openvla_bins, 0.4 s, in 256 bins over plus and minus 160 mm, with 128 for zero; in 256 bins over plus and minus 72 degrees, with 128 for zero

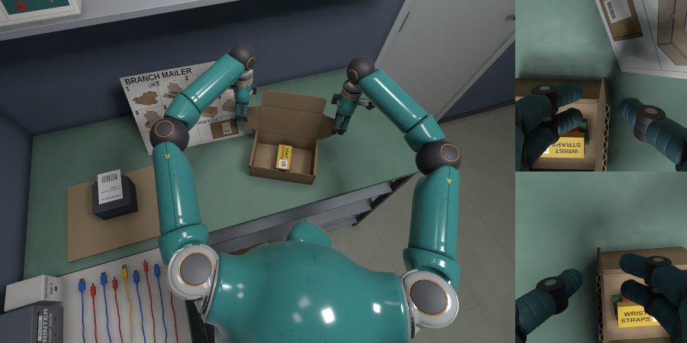R 273 -161 957, -2 47 88, -18 87 -47, 29, tips 0 -23 145, 12 22 147, -12 23 146. L -46 -209 979, -1 45 89, 17 -88 45, 28, tips 0 23 145, 12 -22 147, -12 -22 147. Base. Camera 959, 1 -46 -89

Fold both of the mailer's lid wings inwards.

128 128 128 128 128 128 30 128 131 128 128 124 128 128 125 128 128 128 128 128 128 128 29 128 125 128 128 131 128 128 133 128 128 128 128
